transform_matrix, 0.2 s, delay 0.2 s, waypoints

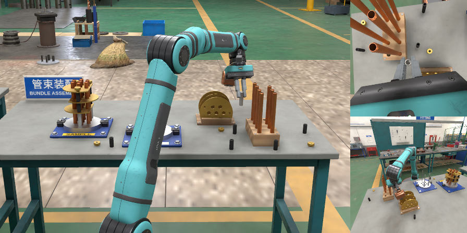R 478 -610 150, -46 8 -88, 17 99 0, 14. Base. Camera -1176 277 680, 89 -32 -32, -34 -94 0
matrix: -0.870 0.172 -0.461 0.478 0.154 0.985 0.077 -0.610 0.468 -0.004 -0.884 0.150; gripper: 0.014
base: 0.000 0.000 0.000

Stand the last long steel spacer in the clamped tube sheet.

matrix: -0.755 0.517 -0.403 0.470 0.458 0.856 0.241 -0.506 0.470 -0.002 -0.883 0.182; gripper: 0.000
base: 0.000 0.000 0.001
